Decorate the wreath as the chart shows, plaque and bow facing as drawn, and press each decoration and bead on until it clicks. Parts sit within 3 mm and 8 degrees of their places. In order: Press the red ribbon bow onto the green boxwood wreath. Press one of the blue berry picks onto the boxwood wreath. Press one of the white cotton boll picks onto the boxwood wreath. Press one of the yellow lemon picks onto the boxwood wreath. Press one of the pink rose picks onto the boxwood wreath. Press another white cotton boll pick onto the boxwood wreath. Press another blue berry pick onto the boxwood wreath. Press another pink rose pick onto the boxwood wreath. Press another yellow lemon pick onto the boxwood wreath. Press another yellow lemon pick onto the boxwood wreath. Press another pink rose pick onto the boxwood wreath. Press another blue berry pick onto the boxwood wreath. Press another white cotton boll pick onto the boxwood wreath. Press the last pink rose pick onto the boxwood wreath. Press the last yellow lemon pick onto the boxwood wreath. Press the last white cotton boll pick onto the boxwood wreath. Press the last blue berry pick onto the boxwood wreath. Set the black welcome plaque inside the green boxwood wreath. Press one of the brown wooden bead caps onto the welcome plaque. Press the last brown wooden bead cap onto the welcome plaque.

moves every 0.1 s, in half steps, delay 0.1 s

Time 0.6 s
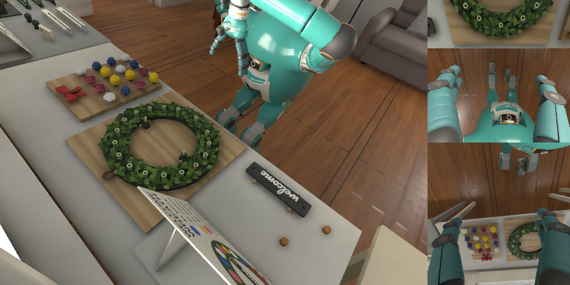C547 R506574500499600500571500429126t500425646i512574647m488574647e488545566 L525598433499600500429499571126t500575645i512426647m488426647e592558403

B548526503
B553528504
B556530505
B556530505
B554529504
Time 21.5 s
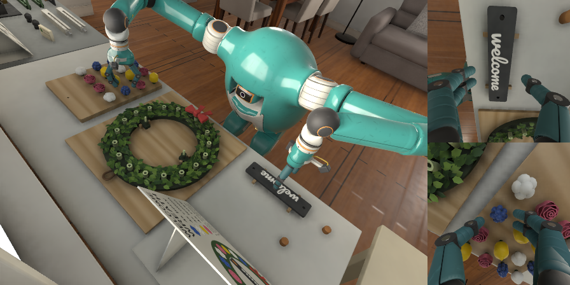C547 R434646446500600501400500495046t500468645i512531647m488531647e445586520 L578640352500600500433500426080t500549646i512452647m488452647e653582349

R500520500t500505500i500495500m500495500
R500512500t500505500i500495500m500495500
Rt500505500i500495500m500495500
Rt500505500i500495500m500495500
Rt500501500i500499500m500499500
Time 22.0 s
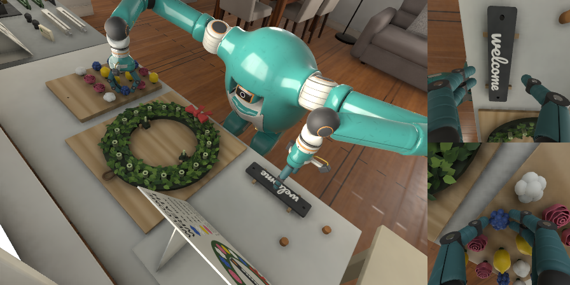C547 R434650446500600500400500494033t500474646i512524647m488525647e445586520 L578640352500600500433500426080t500549646i512452647m488452647e653582349

Rt500503499i500498499m500497499
R500502500t500507497i500495498m500495498
Rt500509497i500494498m500493498
hold
Ri500494499
R500492500
R500480500
R502456498
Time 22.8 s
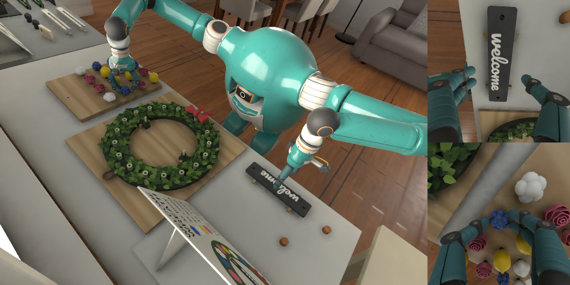C547 R434649446500600500400500494031t500475645i512523646m488524646e445586520 L578640352500600500433500426080t500549646i512452647m488452647e653582349

R508428497
R524414489500498500500
R547416476500494500500e495480473
R569428464500492498500e491480461
R582446456500490498500e487486444
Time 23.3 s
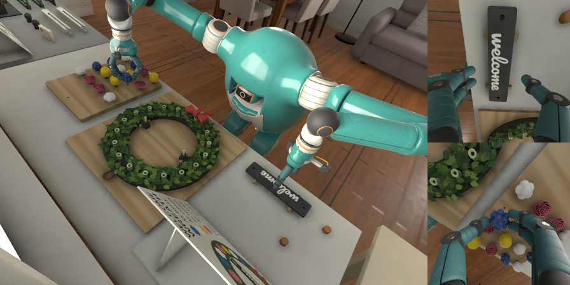C547 R442629442499600500400499492031t500475645i512523647m488524646e444582515 L578640352500600500433500426080t500549646i512452647m488452647e653582349

R591466451502490500500e486488436
R597478450502490500500
R597486448500490500500
R597494448500490498500
R599500448500492498500
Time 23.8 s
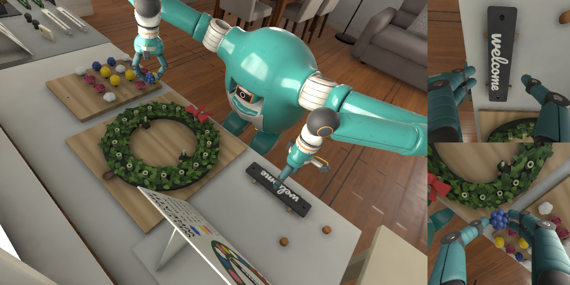C547 R468621428499600500402499482031t500475645i512523647m488524646e441579494 L578640352500600500433500426080t500549646i512452647m488452647e653582349

R597502448500492500500e508484404
R597500448500490500500e516480403
R599500448500490498500e522484400
R597500448498490498500e533486399
R597500448498490500500e541486400
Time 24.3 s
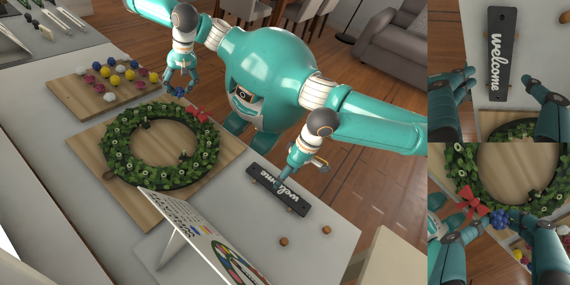C547 R495621414499600501404500474031t500475645i512523647m488524646e447574466 L578640352500600500433500426080t500549646i512452647m488452647e653582349

R595504449500492500500e546488405
R587508452500494498500
R567514464498496498500
R541516479498498500500
R519514490
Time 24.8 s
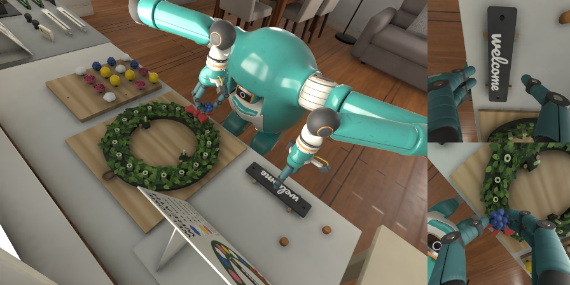C547 R517623402499600500405500468031t500475645i512523647m488524646e458573445 L578640352500600500433500426080t500549646i512452647m488452647e653582349

hold
R500502498
hold
hold
hold
R500512500
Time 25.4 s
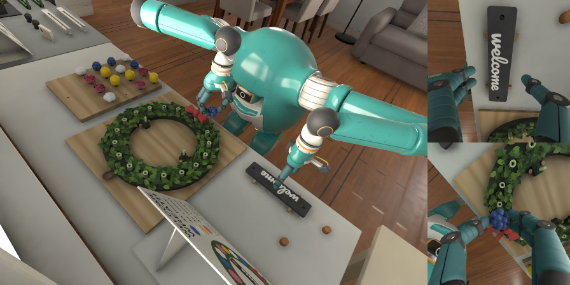C547 R519625401500600500405500468031t500475645i512523647m488524646e458574445 L578640352500600500433500426080t500549646i512452647m488452647e653582349

R498526500
R498544498
R498556500
R498552500
R498542500e496516498
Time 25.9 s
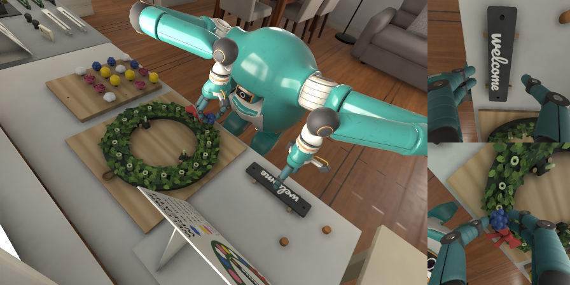C547 R519635401500600500405500468031t500475645i512523647m488524646e457580443 L578640352500600500433500426080t500549646i512452647m488452647e653582349

R500534500
R500526500
R500516500
hold
hold
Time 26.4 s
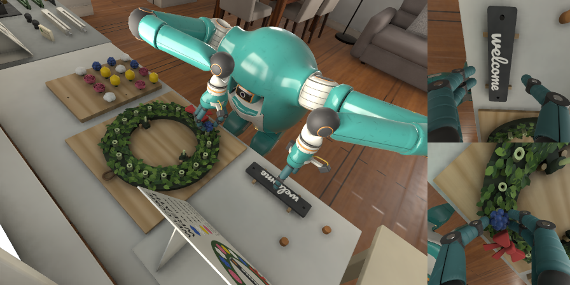C547 R519642401500600500405500468031t500475645i512523647m488524646e456582443 L578640352500600500433500426080t500549646i512452647m488452647e653582349

hold
R500506500t500516495i500488496m500488497
R500510500t500525489i500480492m500480493
R500514500t500529487i500477491m500477492
R498514498t500529487i500477491m500477491
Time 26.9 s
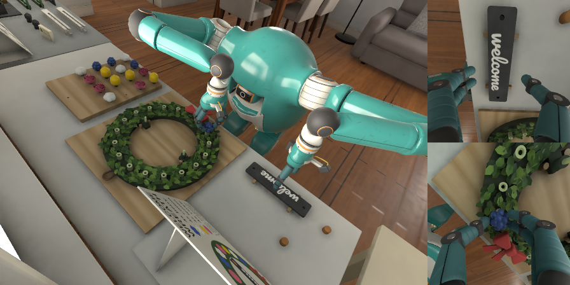C547 R519643401500600500405500468029t500477645i512522646m488523646e456583443 L578640352500600500433500426080t500549646i512452647m488452647e653582349

R498518498
R498522500m500477492
R500522500t500529487
hold
hold
R498508500t500515495i500488497m500488497
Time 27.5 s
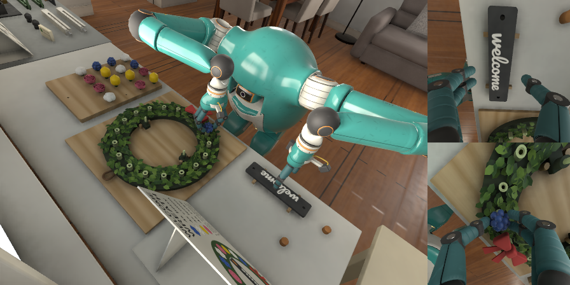C547 R519644401500600499405499468029t500477644i512522645m488523646e456584443 L578640352500600500433500426080t500549646i512452647m488452647e653582349

R498498500t500499500i500499500m500499500
R498496498t500499500i500501500m500501500
R500496498t500498500i500503500m500503500
R500486500t500498500i500504500m500504500
R498472500t500493500i500509500m500508500
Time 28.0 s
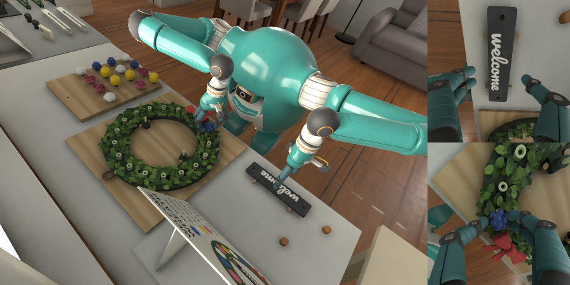C547 R519643401500600500405500468035t500473645i512525646m488525646e456583443 L578640352500600500433500426080t500549646i512452647m488452647e653582349

R492452503t500487500i500514500m500514500
R477438509t500488500
R447444518e476472551
R420460528e461486574
R407476533500502498500e455500585
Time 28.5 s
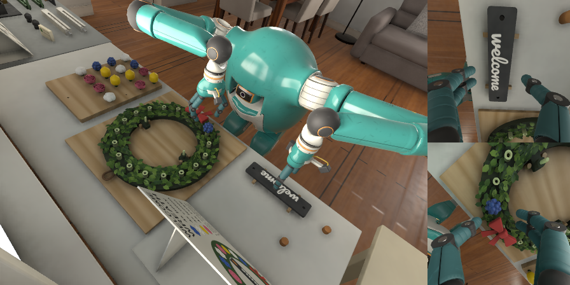C547 R510630404500600500405499468061t500460645i512538646m488539646e451577454 L578640352500600500433500426080t500549646i512452647m488452647e653582349

R403490532500504500500t500499501i500501501e459508586
R403496532500504500500e468510583
R403500534e474512581
R401500534502504500500
R401500532
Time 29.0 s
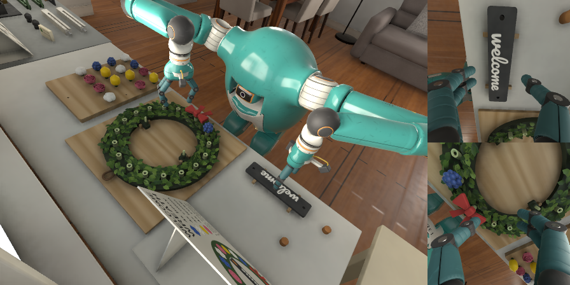C547 R483627413501600500405500470064t500459646i512540647m488540646e442580477 L578640352500600500433500426080t500549646i512452647m488452647e653582349

R403500532500502502500
R403502532500504502500
R403500532
R403500532500502500500e501502557
R403500534500504500500e504498551
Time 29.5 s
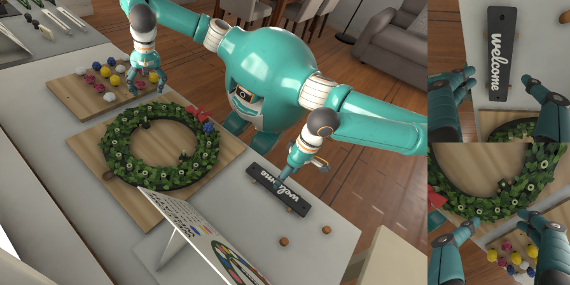C547 R456627422500600500404500473064t500459646i512540647m488540646e440583495 L578640352500600500433500426080t500549646i512452647m488452647e653582349

R401500532
R403508532500504502500
R405516533
R418528528500502502500
R437538520
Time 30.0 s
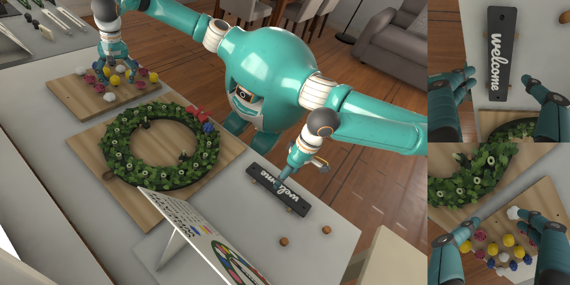C547 R430630431500600500403500476064t500459646i512540647m488540646e441585504 L578640352500600500433500426080t500549646i512452647m488452647e653582349

R462538511
R485528504
R498514502
R500506500
hold
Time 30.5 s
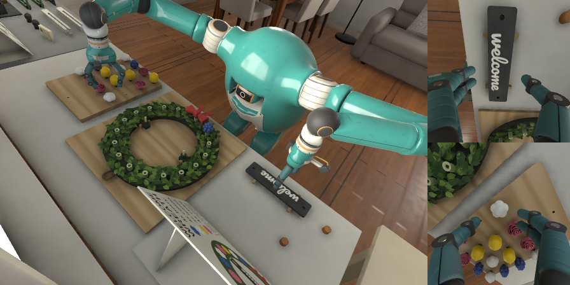C547 R423637433500600500403500476064t500459646i512540647m488540646e441587505 L578640352500600500433500426080t500549646i512452647m488452647e653582349

hold
hold
R500512500500502500500t500505500i500495500m500495501
R498528498
R498540498t500505500i500495500
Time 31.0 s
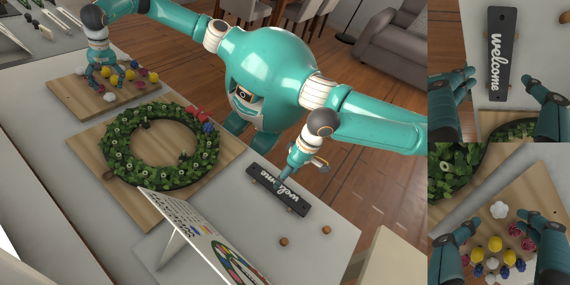C547 R423640433500600500403500477057t500462646i512537647m488537647e441588505 L578640352500600500433500426080t500549646i512452647m488452647e653582349

R498546498t500505500i500495500m500495500
R500540500t500505500i500495500m500495500
R500530502t500506500i500494500m500495500e500504502
R500518500t500506500i500494500m500495500e500500500
R500510500t500506500i500494500m500494500e500500500
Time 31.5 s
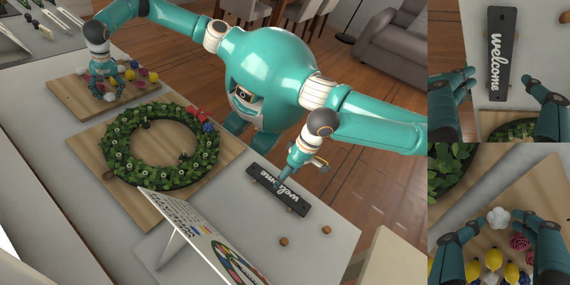C547 R423649433500600500403500477044t500469646i512530647m488531647e440590506 L578640352500600500433500426080t500549646i512452647m488452647e653582349

Rt500506500i500494500m500494500e500500500
R500502500t500501500i500499500m500494500
Rm500498499
Rt500506498i500496499m500497499
Rt500510497i500493498m500496498
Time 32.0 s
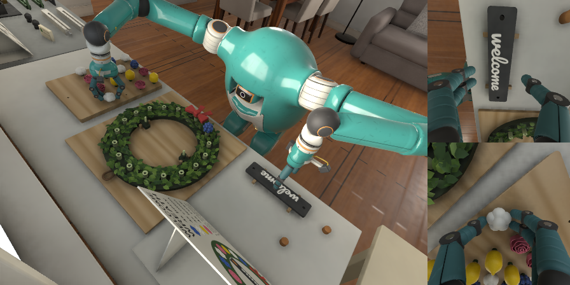C547 R423650432500600500403500477038t500471646i512527647m488526647e440590506 L578640352500600500433500426080t500549646i512452647m488452647e653582349

Rt500512497i500491498m500494499
R500498500m500493498
R500488500
R500474500
R502450498
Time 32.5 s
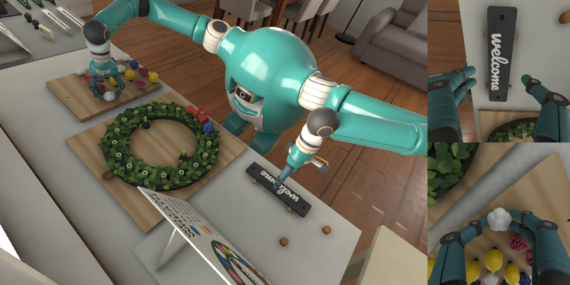C547 R423648432500600500403500477036t500473646i512527647m488525646e440589506 L578640352500600500433500426080t500549646i512452647m488452647e653582349

R508428497
R526418487500502500500
R545418477500504500500
R566434470500506498500e501474472
R579450463502506498500
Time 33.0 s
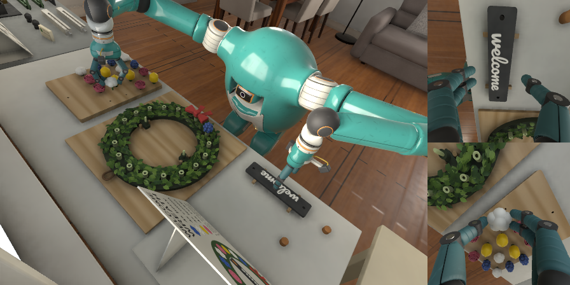C547 R432627428500600499402500480036t500473646i512527647m488525646e441583502 L578640352500600500433500426080t500549646i512452647m488452647e653582349

R586466460502506500500
R590478457500506500500
R594488455500508498500
R594494457500508498500
R592498457500506500500e505488442
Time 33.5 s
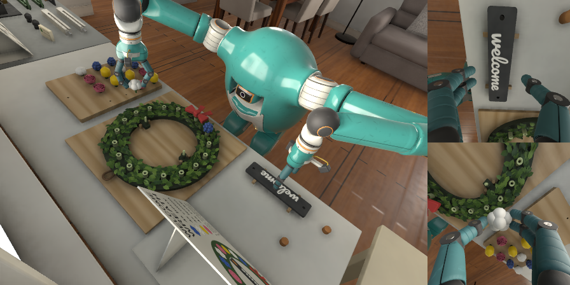C547 R457622416500600500401500487036t500473646i512527647m488525646e441581488 L578640352500600500433500426080t500549646i512452647m488452647e653582349

R592498455500506500500e510484435
R594500455500508498500e513488431
R594502457500508498500e517488430
R592500457500508500500
R592500455500506500500
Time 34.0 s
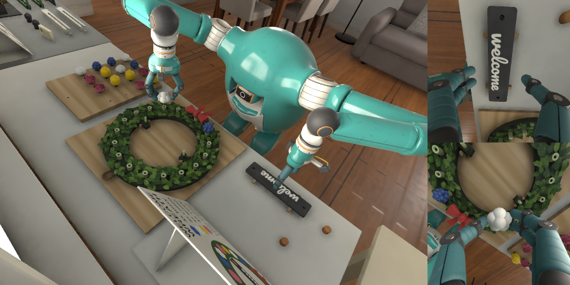C547 R483621405500600500400500494036t500473646i512527647m488525646e445577468 L578640352500600500433500426080t500549646i512452647m488452647e653582349

R594500455500506498500
R592500457500508498500
R592500457498508500500e548482425
R592502457498506500500e553482428
R584506460500504500500
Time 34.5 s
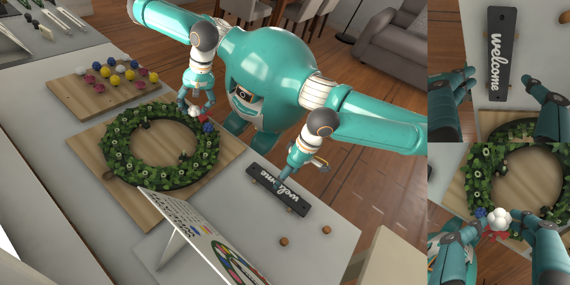C547 R509622393500600500400500500036t500473646i512527647m488525646e457573446 L578640352500600500433500426080t500549646i512452647m488452647e653582349

R573510465500504500500
R549514478
R526516489
R509510495
hold
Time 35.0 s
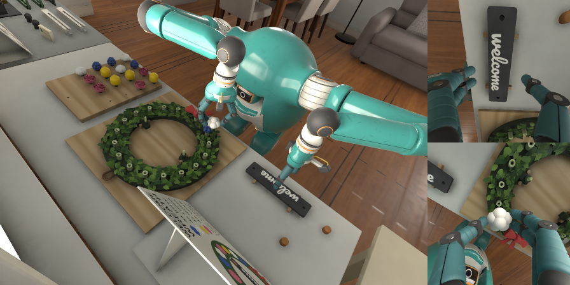C547 R521625387500600500400500502036t500473646i512527647m488525646e465573437 L578640352500600500433500426080t500549646i512452647m488452647e653582349

hold
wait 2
R500514500
R498530500
R498546500
R500556500
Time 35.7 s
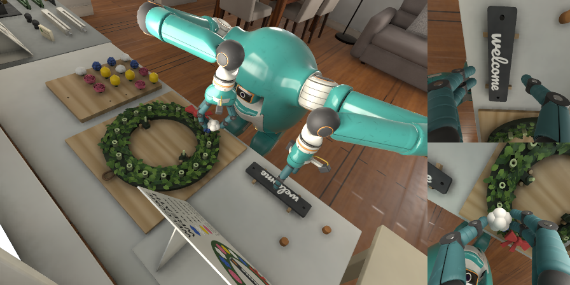C547 R520629387500600500400500502036t500473646i512527647m488525646e464577436 L578640352500600500433500426080t500549646i512452647m488452647e653582349

R500552498
R498542500
R500532500
R500528500e498510498
R500516500e498500502
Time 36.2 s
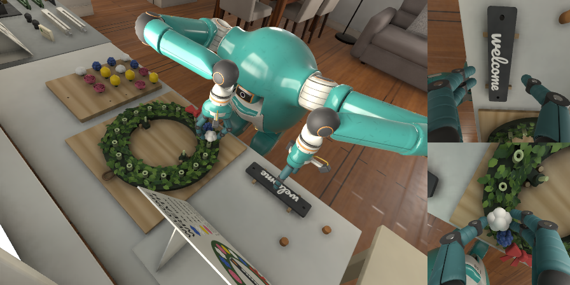C547 R520641387500600500400500502036t500473646i512527647m488525646e463582435 L578640352500600500433500426080t500549646i512452647m488452647e653582349

hold
hold
R500504500t500512497i500488497m500491498
R500510500t500522492i500481494m500484495
R500514500t500531487i500474491m500476492
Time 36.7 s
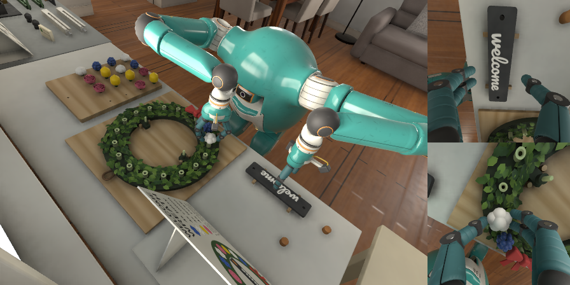C547 R520643387500600500400500502035t500474646i512527647m488525646e463583435 L578640352500600500433500426080t500549646i512452647m488452647e653582349

R500514498t500531486i500474490
R500518498
R500520498
R498520500
hold
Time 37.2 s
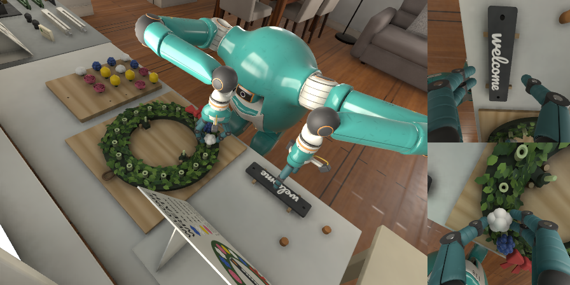C547 R521645387500600500400500502033t500475645i512526646m488525646e463583435 L578640352500600500433500426080t500549646i512452647m488452647e653582349

hold
R498508498t500516495i500487497m500488497
R498498498t500500501i500499500m500499500
R500496498t500499500i500501500m500501500
R500494498t500498500i500503500m500503500
R500484498t500498499i500503500m500504500
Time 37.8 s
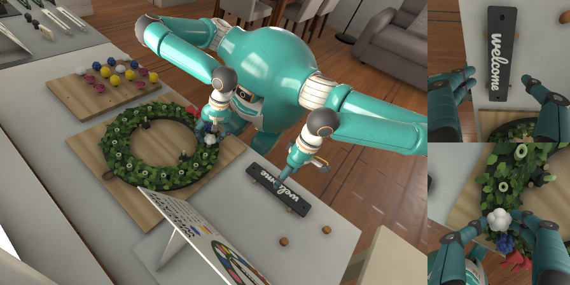C547 R520644387500600500400500502038t500472646i512528646m488526646e463583435 L578640352500600500433500426080t500549646i512452647m488452647e653582349

R498472500t500493500i500508500m500508500
R493450509t500490500i500508500m500509500
R485434522t500492500
R466442548m500504500
R449460570500498500500m500502500
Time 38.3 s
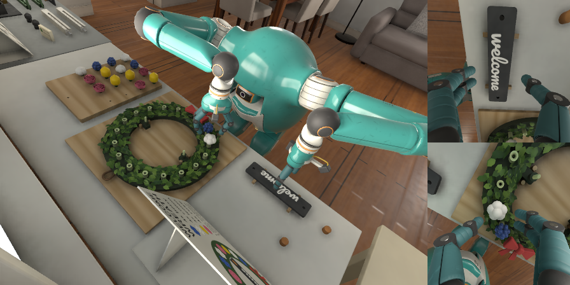C547 R518632390500600500400500502056t500462645i512536646m488536646e460577441 L578640352500600500433500426080t500549646i512452647m488452647e653582349

R439478583e445490586
R439490585500498498500e448494594
R439496585e452504599
R437500585502496500500e459506602
R437502585e467506607
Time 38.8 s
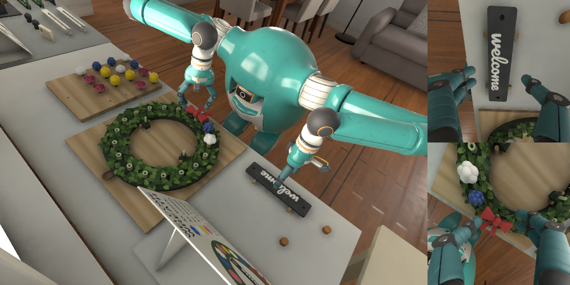C547 R501627413501600499400501500058t500462645i512537646m488537646e445576468 L578640352500600500433500426080t500549646i512452647m488452647e653582349

R439500585502498500500e474508616
R437500587502498500500e485506623
R437500585
R437500585500498500500
R439502585500496500500
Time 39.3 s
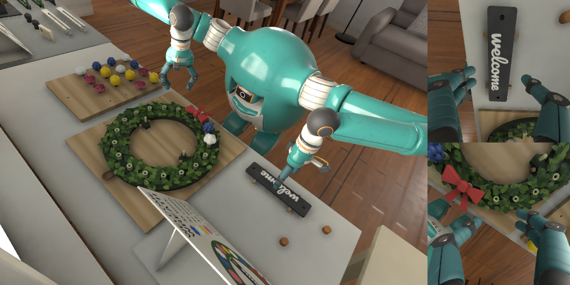C547 R483627437500600499400500498058t500462645i512537646m488537646e443578503 L578640352500600500433500426080t500549646i512452647m488452647e653582349

R439502585
R439500583502498500500
R437504583
R437510583500498500500
R444520576
